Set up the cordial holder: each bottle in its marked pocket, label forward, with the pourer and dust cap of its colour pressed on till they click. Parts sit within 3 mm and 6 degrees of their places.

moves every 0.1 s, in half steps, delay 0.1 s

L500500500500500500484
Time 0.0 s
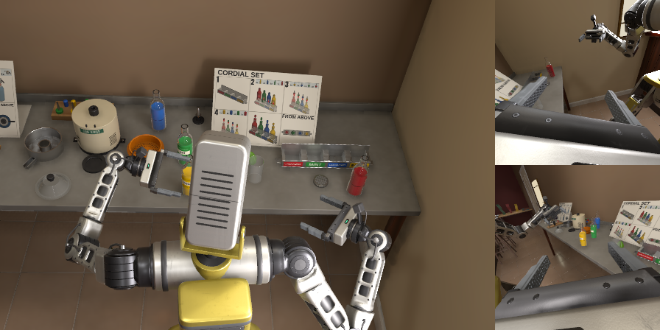C548 R572825497418516555555493583110e596859412 L475830528598516489484536408110e403851471

L499502508498496504500
L497504522497488512480
L497508538493478521500
L496512549491468527485
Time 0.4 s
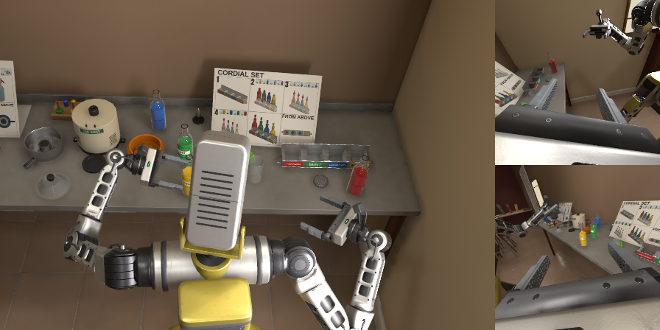C548 R572825497418516555555493583110e596859412 L475831531597522494487533407074e402850471

L492512555488462533500
L492512555484458535491
L491514553480456536500
L490514551478456533500
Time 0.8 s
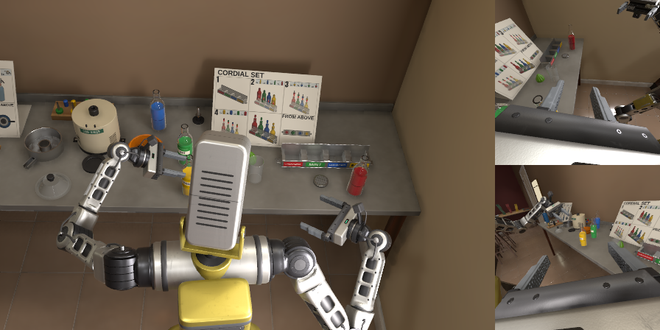C548 R572825497418516555555493583110e596859412 L473834543587545518508522403050e398843474

L487512548478456530500
L489510547477454529500
L489510547474454528500
L489510547473454527500
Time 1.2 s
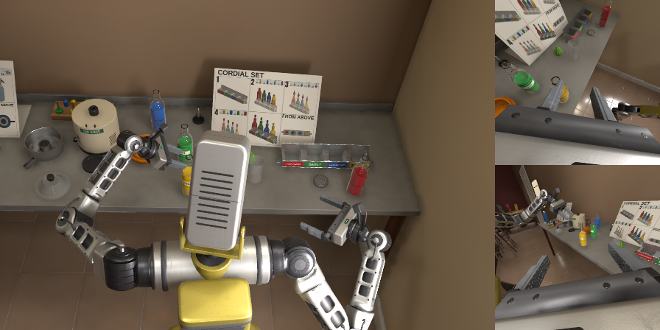C548 R572825497418516555555493583110e596859412 L471836553566568533537510407050e398833481

L489512544473454524500
L491516540475458520500
L496520531481466515500
L502520522487478510500
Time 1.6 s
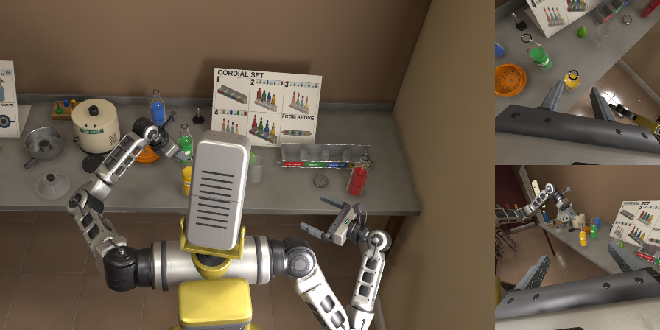C548 R572825497418516555555493583110e596859412 L469839562542584535563501423050e406825490

L503514510494488505500
hold
L500502500
L500500500500500500500
hold
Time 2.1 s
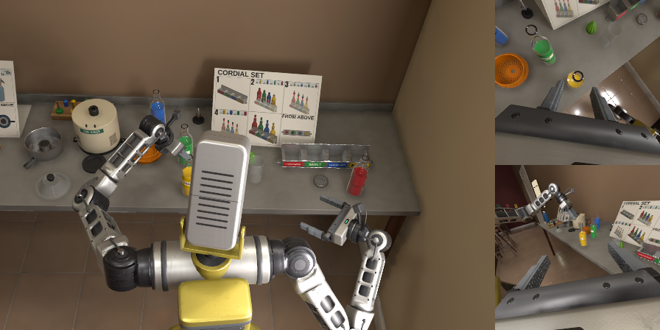C548 R572825497418516555555493583110e596859412 L469842565536586535569500428050e409823493

L505512506
L515530516
L523546523
L526552523
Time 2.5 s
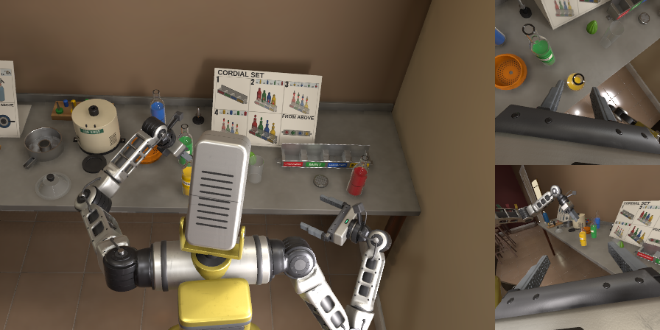C548 R572825497418516555555493583110e596859412 L471846567536587535569500428050e411824493

L522552521500500500500
L519546518
L514532514
L508516507
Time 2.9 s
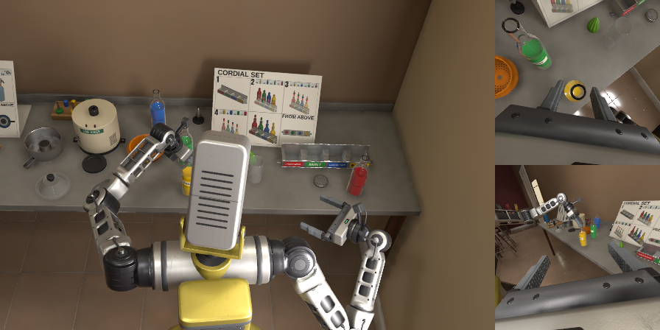C548 R572825497418516555555493583110e596859412 L476857571536587534569500428050e416828495

hold
L500500500
hold
L500500500500500500460
L500500500500500500460
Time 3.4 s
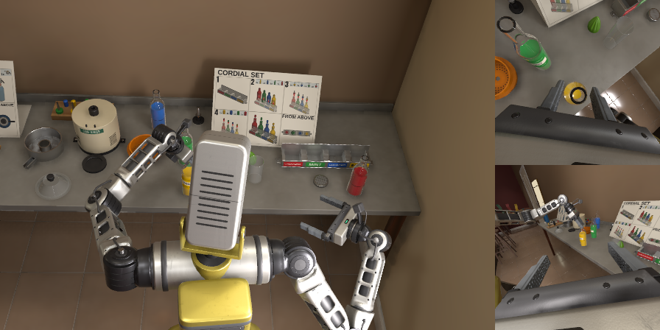C548 R572825497418516555555493583110e596859412 L476858572536587535569500428050e417828495

L500500500500500500464
hold
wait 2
L500482500
L500460500500498500500
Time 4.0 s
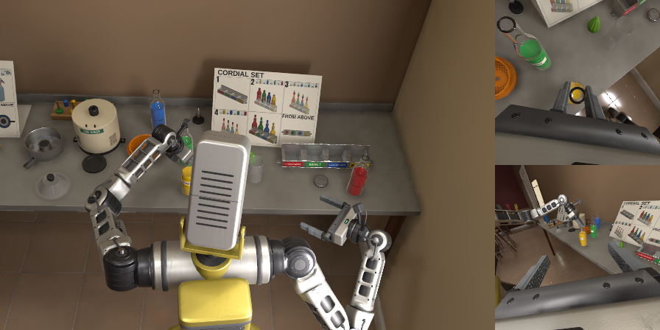C548 R572825497418516555555493583110e596859412 L476858572536587535569500428026e417828495

L500430500502492499500e502474509
L496410498502484499500e503468510
L489396496502472499500e500454513
L482392494500460500500
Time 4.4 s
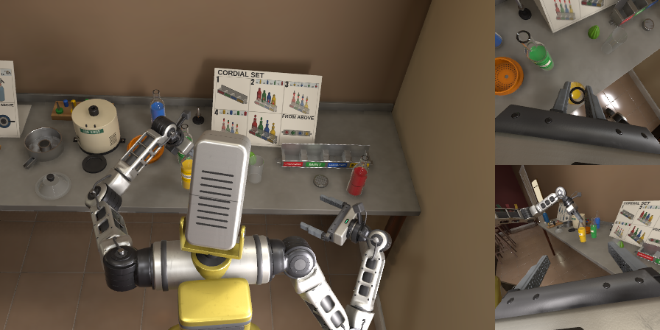C548 R572825497418516555555493583110e596859412 L476845572534587536574500432026e418823497

L469394486500454500500
L457404478502454499500
L438430463503454500500
L423458451501456502500
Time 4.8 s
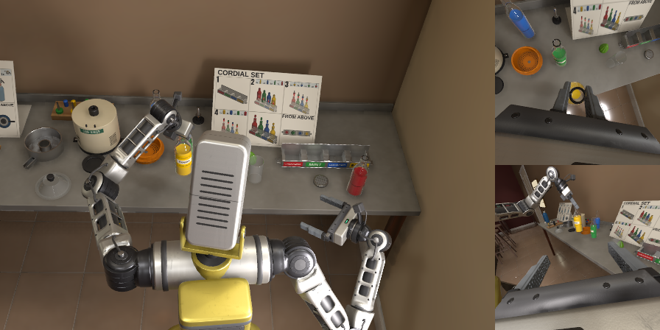C548 R572825497418516555555493583110e596859412 L471826569523587544589500455026e416812498

L422488449500462500500
L433508456500470500500
L451518467500482500500e452506469
L468514479500490500500e466502476
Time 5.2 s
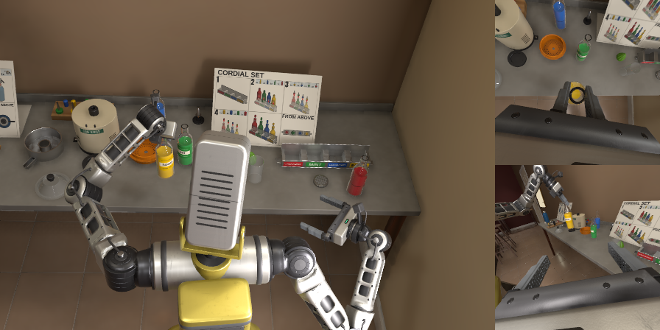C548 R572825497418516555555493583110e596859412 L454819558507586550599500487026e405812492

L483508488e483498488
hold
hold
hold
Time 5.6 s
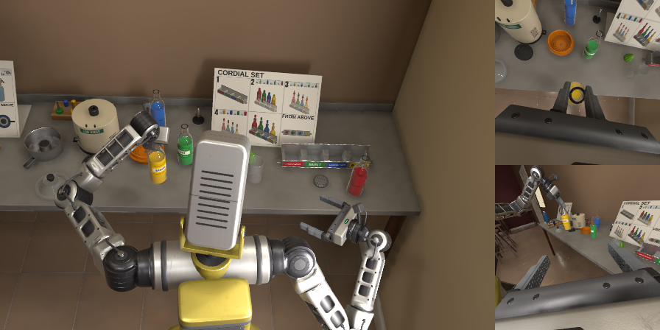C548 R572826497418516555555493583110e596859412 L449822556504587550600500491026e400812489

hold
B504500494
B512500483
B521499470
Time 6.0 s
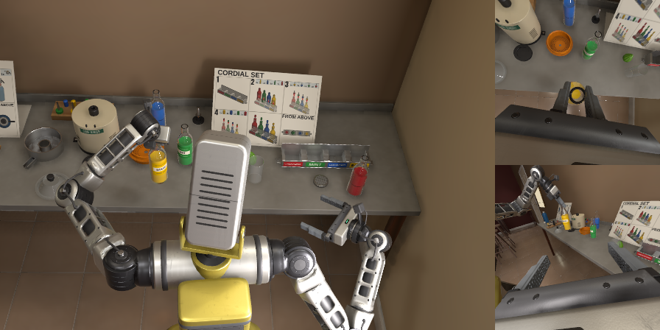C548 R573825497419516556556492583110e596859412 L451821557505586550599500490026e400812490

L502500503 B529499458
R503500500 L504498502 B536498448
R502500499 B542498440
L503498500 B547497433
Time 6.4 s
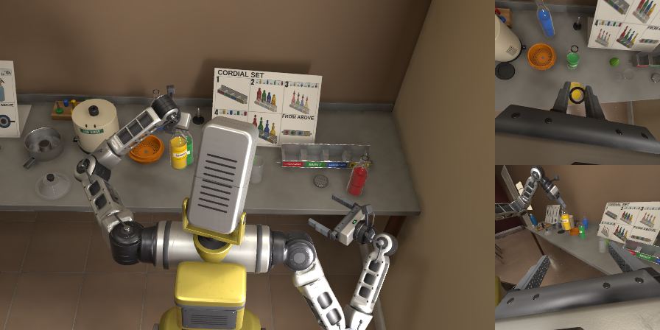C548 R581825500427516567567492574110e593859412 L469822576512586549597500476026e408812513

B550497427
B552496424
B552496423
R502500499 B552496424
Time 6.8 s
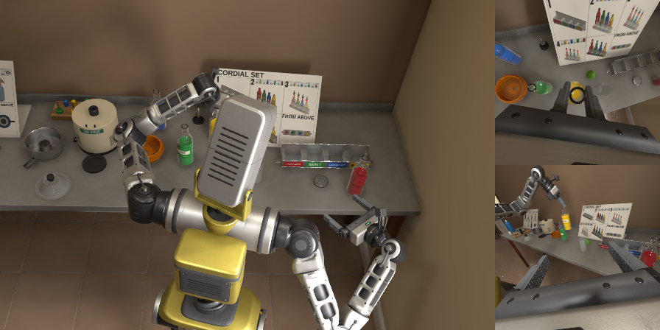C548 R596825503444516581581493558110e588859414 L504822602522587545590500455026e430812553

B550497427
B547497432
B542498439
B536498448
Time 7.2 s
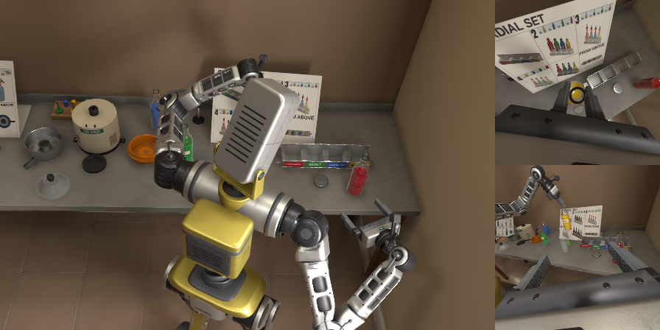C548 R611825502463516591592493539110e584859417 L542822619531587539578500437026e460812587

B528499458
B521499469
R497500500 L496496498 B513500481
B505500491
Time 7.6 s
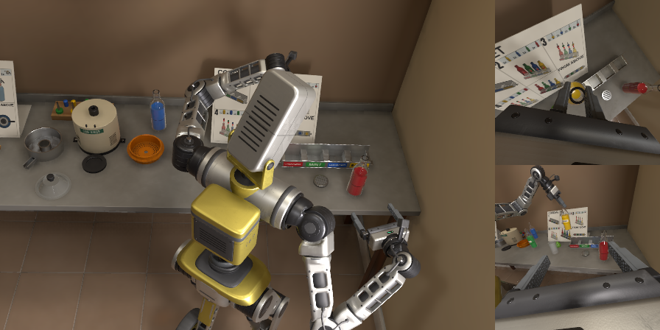C548 R619825500474516595596493528110e582859419 L564822624536587535570500429026e481812604

L494496499 B500500490
R499498498 B499500477
R502500499 L502496496 B500500460
B500500446
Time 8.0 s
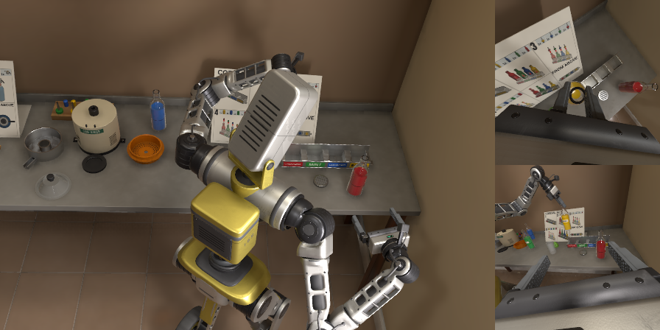C548 R619825495479516596597493523110e579859418 L570822622538587533566500425026e487812607

R500500497 B500500437
L500496497 B500500432
B501500432
B501500435
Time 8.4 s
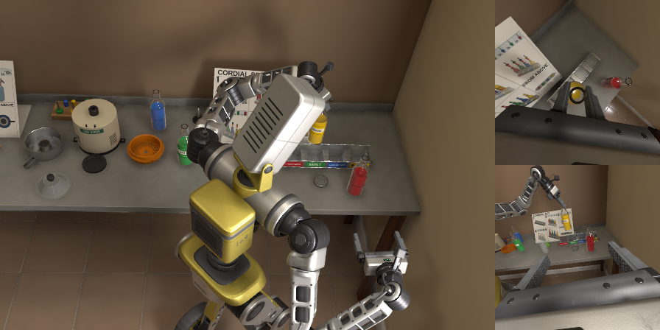C548 R618825475498516599600493503110e565859407 L595822609543587525550500414026e509812610

B500500442
L498496501 B500500453
B500500467
B500500483
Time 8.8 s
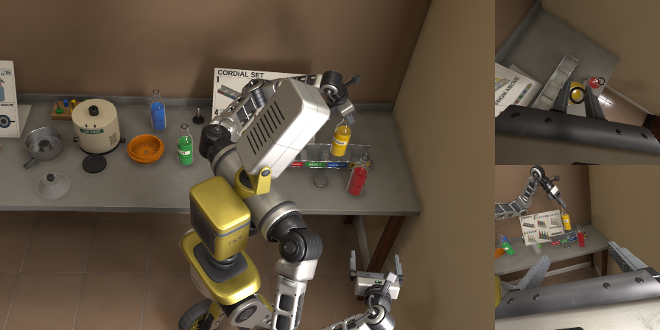C548 R614825459514516598599493487110e550859401 L614822595547587518536500407026e530812610

L496498501
R500500503 L496496501
hold
hold
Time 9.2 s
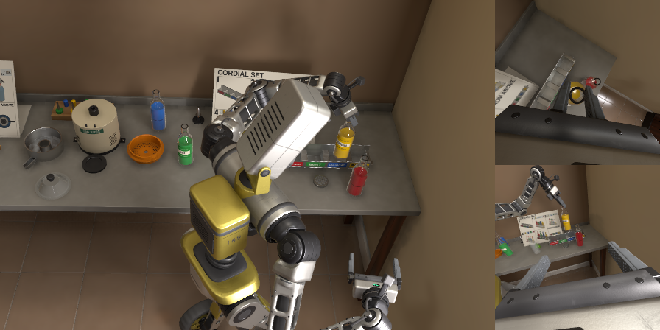C548 R614825458515516598599493486110e547859400 L615822593547587517534500406026e533812610

hold
hold
L514488504500496500500
L533480512500490500500
L556478520500482500500
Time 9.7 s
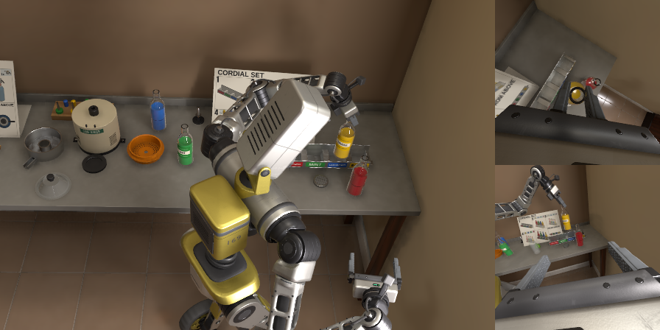C548 R614825458515516598599493486110e547859400 L616821594547587518535500406026e534811609

L574484526500474500500
L589496532502466499500
L590512534500462497500
L562550530500462497500
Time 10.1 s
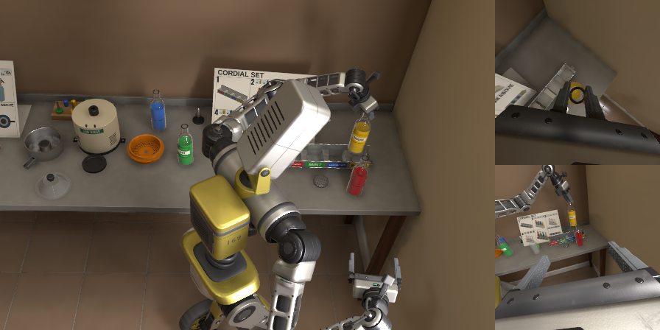C548 R614825458515516598599493486110e547859400 L631819599542587526552500415026e547805601

L530582525502462499500
L509592521500466500500
L502578516500474500500
L499558511500484500500
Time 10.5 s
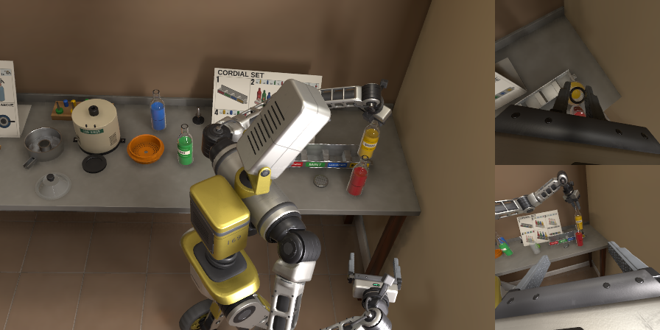C548 R614825458515516598599493486110e547859400 L641834605534586537573500432026e554809594

L497538505498492501500
L497518502500496500500
hold
L499496498500500500500
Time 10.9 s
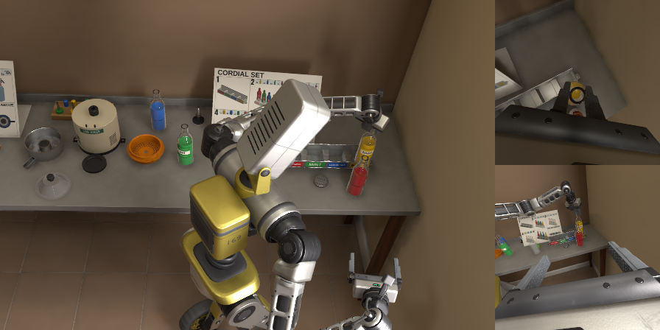C548 R614825458515516598599493486110e547859400 L640844607531586539579500438026e554813594

hold
L500496503
L499496518
L500498538
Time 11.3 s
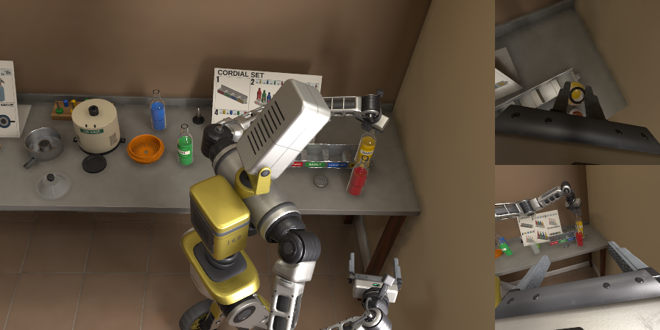C548 R614825458515516598599493486110e547859400 L640844607531587539579500438026e554813594

L497506548
L497518545
L498530527
L498538507
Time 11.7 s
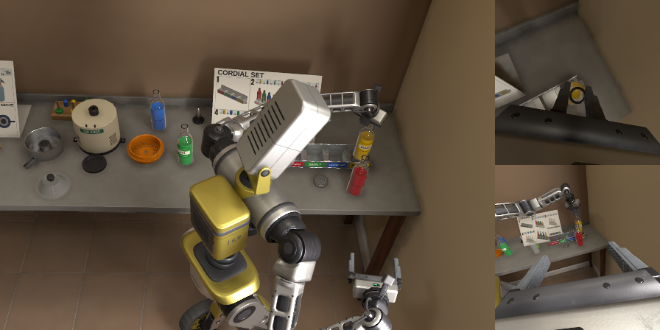C548 R614825458515516598599493486110e547859400 L640846617531587539579500438026e552813595

L499540498
L499534498
L499526498
L499518498
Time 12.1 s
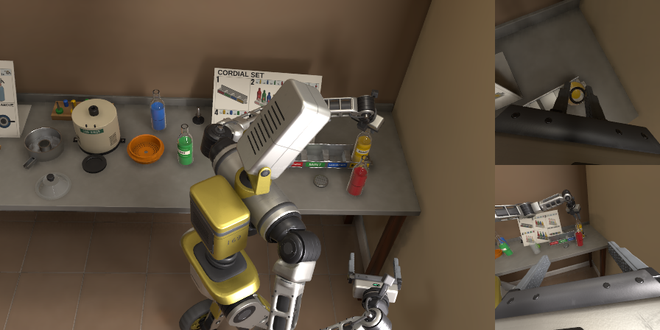C548 R614825458515516598599493486110e547859400 L640855618531587539579500438026e551818595

hold
L499502498
hold
hold
L500498503
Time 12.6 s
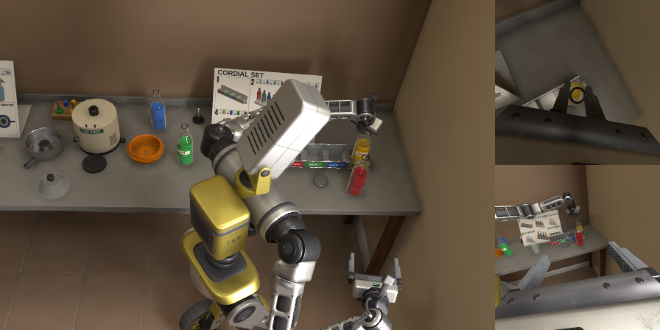C548 R614825458515516598599493486110e547859400 L640857618531586540579500438026e551819595

L498496504
L498498504
L500500503
L500502500
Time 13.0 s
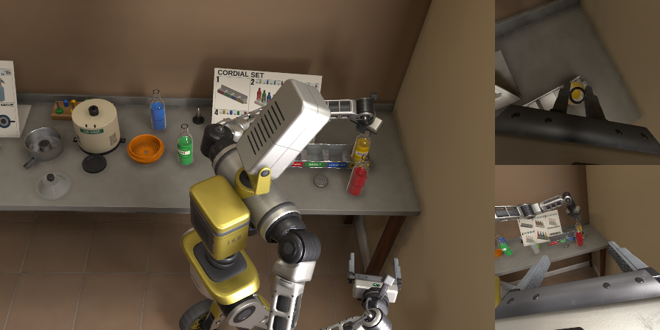C548 R614825458515516598599493486110e547859400 L640857618531587539579500438026e551819595

hold
L500502500500502500500
hold
hold
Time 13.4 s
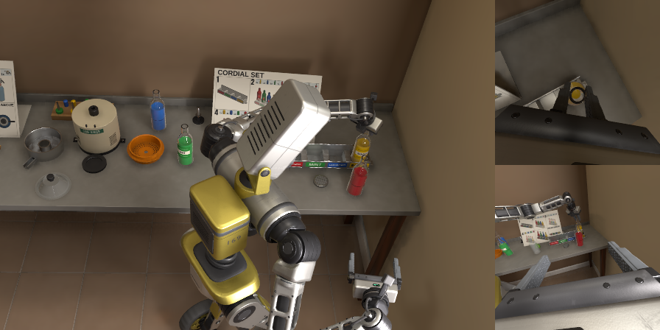C548 R614825458515516598599493486110e547859400 L640857618531587539578500438026e551819595

L500502500500500500524
L500500500
hold
L500494500
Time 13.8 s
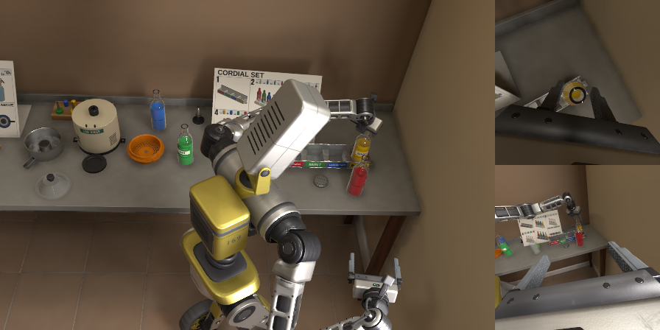C548 R614826458515516598599493486110e547859400 L640857618531587539578500438050e551819595

L494480492
L486462483
L480444468500496500500
L475434449500490500500
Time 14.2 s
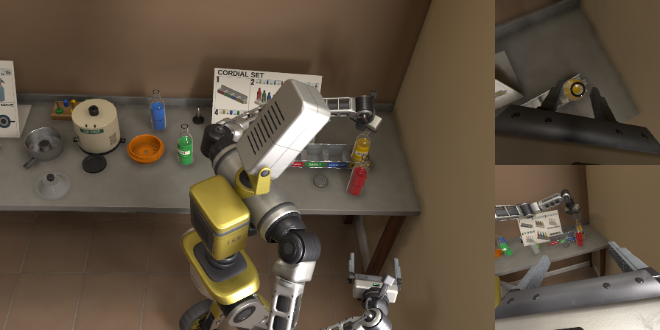C548 R614825458515516598599493486110e547859400 L638851615531587539578500438050e550817597

L478448420500478500500
L481470395498468501500
L484482383498460501500e543468458
L484486383501456502500e546446451
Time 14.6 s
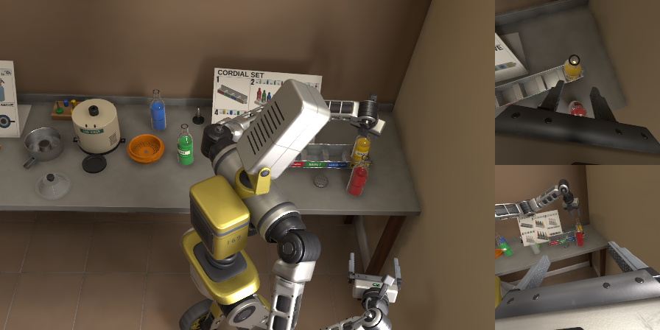C548 R614826458515516598599493486110e547859400 L633842597524587544588500453050e553814595

L485486390501460502500e545444447
L486490401498466501500e538450445
L491504436498476501500e522466463
L497516470500488500500e511482481
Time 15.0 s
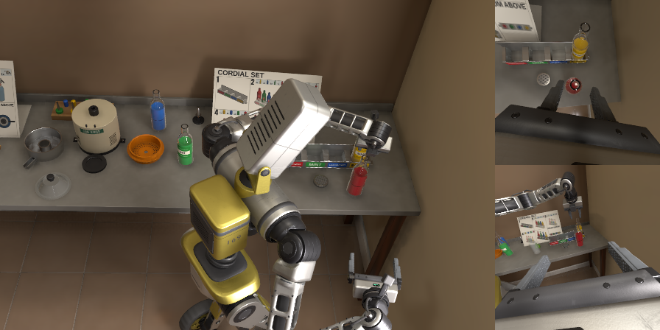C548 R614825458515516598599493486110e547859400 L630839575510587549598500479050e562803584

L500514490e503494495
Re500500500
hold
hold
